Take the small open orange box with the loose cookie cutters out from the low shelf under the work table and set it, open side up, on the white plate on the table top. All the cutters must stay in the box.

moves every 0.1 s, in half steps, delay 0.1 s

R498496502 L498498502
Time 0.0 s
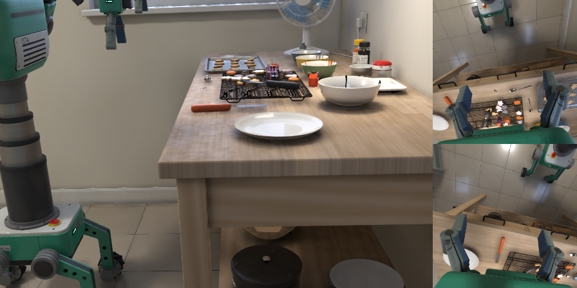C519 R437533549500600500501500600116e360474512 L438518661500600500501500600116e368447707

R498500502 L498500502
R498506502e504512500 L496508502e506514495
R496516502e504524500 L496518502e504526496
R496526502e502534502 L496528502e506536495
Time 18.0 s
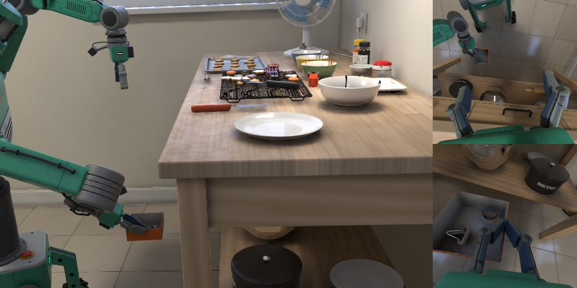C519 R435679577583556503503500400003e424611509 L420574633500600500470499595116e339503655

hold
hold
hold
hold
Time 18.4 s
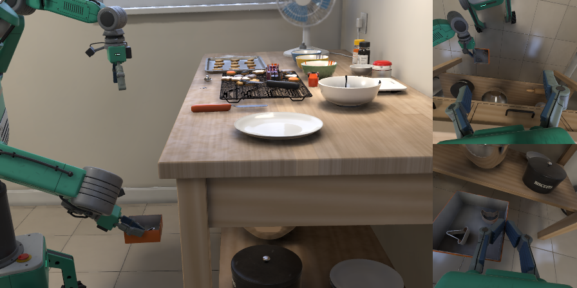C519 R435679575583556503504500400003e424611506 L419574630500600500470500595116e338503653

hold
hold
hold
hold
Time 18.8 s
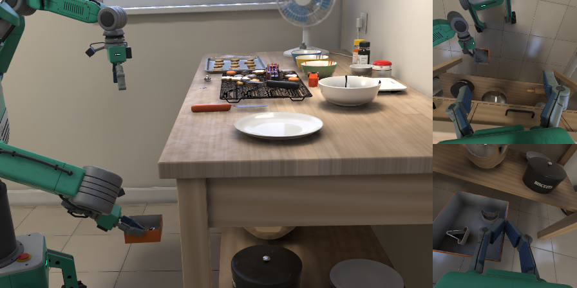C519 R435679575583556503503500400003e424611505 L419575630500600500470500595116e338504652

hold
R502470500
R506440499
R510412500
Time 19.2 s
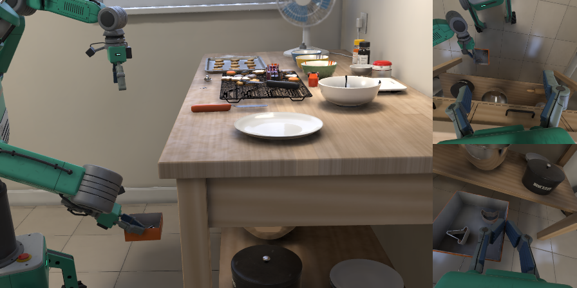C519 R435677575583556503504500400003e424610505 L419575630500600500470500595116e338504652

R515396499500502500500
R515386499
R515386499
R515386499
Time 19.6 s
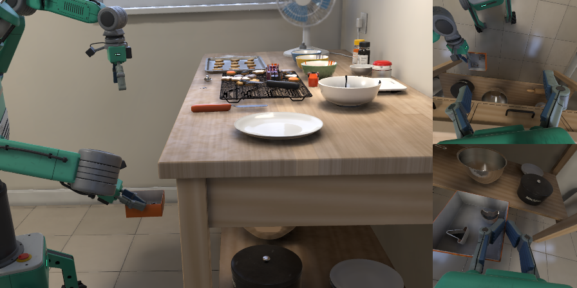C519 R438656574582557503503500400003e426598500 L419575630500600500470500595116e338504652

R513386499500502498500
R512388501
R512386501498504498500
R512386501e494406492
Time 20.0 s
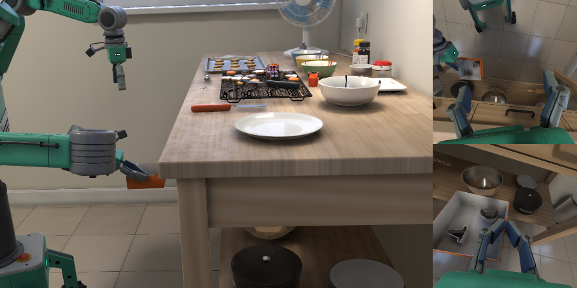C519 R441632574583556502502501400003e427584496 L419575630500600500470500595116e338504652

R510388500500502500500e485384493
R508386500e478394487
R508384500500502500500e473402485
R509386498e471420485
